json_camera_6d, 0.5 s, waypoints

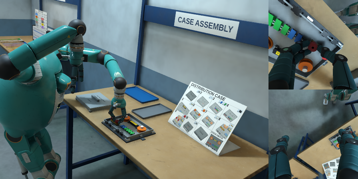R -249 -25 1156, -9 93 35, -2 -35 94, 126, tips 0 -75 146, 12 74 147, -12 74 147. L -101 182 1610, -9 93 35, -95 -19 26, 14, tips 0 17 145, 12 -16 147, -12 -12 146. Base. Camera 780, 9 -93 -34
{"right": {"position": [-0.249, -0.025, 1.156], "rotation": [-0.996, -0.075, -0.050, -0.021, -0.349, 0.937], "gripper": 0.126, "thumb": [0.000, -0.075, 0.146], "index": [0.012, 0.074, 0.147], "middle": [-0.012, 0.074, 0.147]}, "left": {"position": [-0.101, 0.182, 1.610], "rotation": [-0.312, 0.308, -0.899, -0.946, -0.189, 0.264], "gripper": 0.014, "thumb": [0.000, 0.017, 0.145], "index": [0.012, -0.016, 0.147], "middle": [-0.012, -0.012, 0.146]}, "base": [0.000, 0.000, 0.000]}

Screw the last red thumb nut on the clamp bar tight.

{"right": {"position": [-0.248, -0.024, 1.156], "rotation": [-0.995, -0.083, -0.051, -0.019, -0.348, 0.937], "gripper": 0.126, "thumb": [0.000, -0.075, 0.146], "index": [0.012, 0.074, 0.147], "middle": [-0.012, 0.074, 0.147]}, "left": {"position": [-0.101, 0.180, 1.609], "rotation": [-0.317, 0.307, -0.897, -0.944, -0.190, 0.269], "gripper": 0.024, "thumb": [0.000, 0.023, 0.146], "index": [0.012, -0.022, 0.147], "middle": [-0.012, -0.017, 0.146]}, "base": [0.000, 0.000, 0.000]}
